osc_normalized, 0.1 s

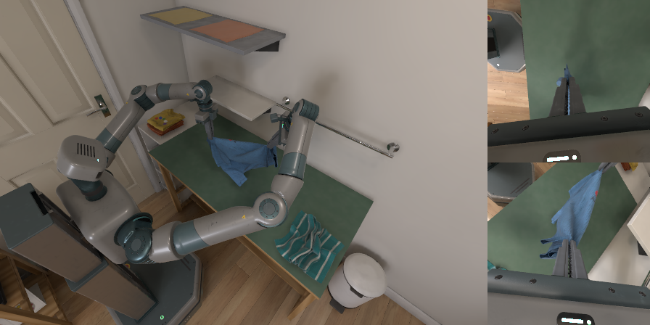R 670 -295 362, 5 47 -88, 78 53 33, 3. L 613 38 253, 1 -7 -100, 97 25 -1, 5. Base. Camera 59 -665 995, 52 44 -73, 66 -75 2

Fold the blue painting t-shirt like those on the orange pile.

[-0.041, -0.023, 0.021, 0.042, 0.059, -0.058, 0.98, -0.033, 0.003, 0.074, -0.016, -0.001, -0.019, 0.90, 0.000, 0.000, 0.000]
